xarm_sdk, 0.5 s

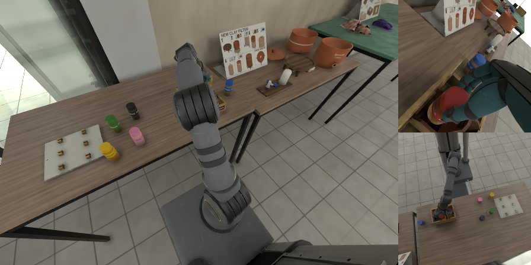R 554 -206 138, 17 7 -98, 9 -99 -6, 34, tips 15 8 107, 21 55 106, 6 56 103. Base. Camera 4 121 595, 52 -30 -80, -50 -86 0
arm.set_servo_cartesian([554.2, -206.3, 138.4, -176.6, -10.1, 4.7])
arm.set_gripper_position(363)
arm.move_thumb(15.0, 8.4, 106.9)
arm.move_index(20.5, 55.4, 105.7)
arm.move_middle(6.5, 55.5, 103.1)
base.move(0.0, 0.0, 0.0)

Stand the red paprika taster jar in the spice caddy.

arm.set_servo_cartesian([553.7, -206.6, 93.4, -176.5, -10.1, 4.6])
arm.set_gripper_position(202)
arm.move_thumb(15.5, 37.7, 103.0)
arm.move_index(19.0, 46.7, 103.1)
arm.move_middle(4.4, 38.7, 93.7)
